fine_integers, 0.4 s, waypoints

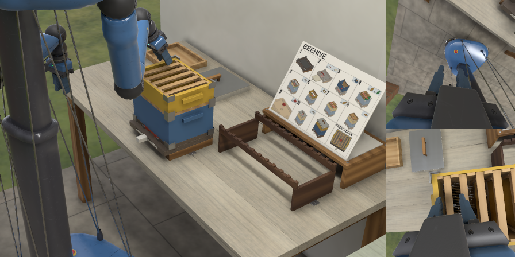R 533 -16 312, 46 -12 -88, -25 -97 0, 40. L 215 226 238, 1 1 -100, 0 -100 -1, 32. Base. Camera -1126 -1379 1381, 68 50 -54, 60 -80 1
53330,-1648,31203,29590,-3801,7469,3984,21451,22641,23808,-31346,71,-93,3175,0,0,0

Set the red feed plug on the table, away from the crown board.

53346,-1540,31196,29576,-3798,7466,3984,21470,22736,23776,-31365,71,-86,3175,6760,9885,554
